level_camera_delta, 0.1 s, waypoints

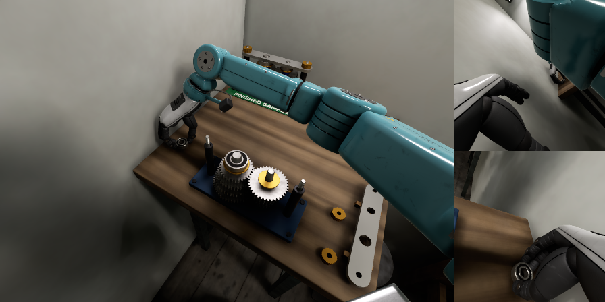R -123 418 390, 0 100 0, -95 0 -31, 26, tips 16 26 124, 24 68 125, 6 66 125. L -360 227 -130, 10 88 47, -20 48 -85, 96, tips 15 12 123, 21 -106 124, 4 -106 125. Base. Head -16 50. Camera 433, 0 76 65, 100 0 0

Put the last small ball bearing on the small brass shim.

R525465475500500501486t502519495i499490497m500490496 L500501500499499500500 B500500500 E501500
